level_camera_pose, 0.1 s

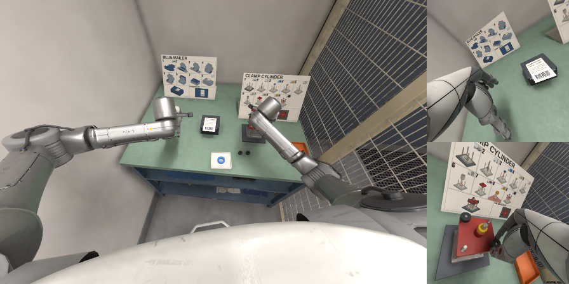R 299 615 564, 0 100 0, 65 0 76, 9, tips 16 33 134, 17 69 135, 7 47 77, -11 44 68. L -173 547 493, 0 100 0, 16 0 -99, 104, tips 9 10 133, 25 -112 135, 6 -113 135, -11 -113 131. Base. Camera 755, 0 82 58, 100 0 0
R575654391500600500565500576009t500500500i500500500m500500500r500500500 L457637373500600500516500401104t500500500i500500500m500500500r500500500 B500500500

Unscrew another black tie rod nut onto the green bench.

R575654391499600500522500598000t502515495i502484495m500500497r500500498
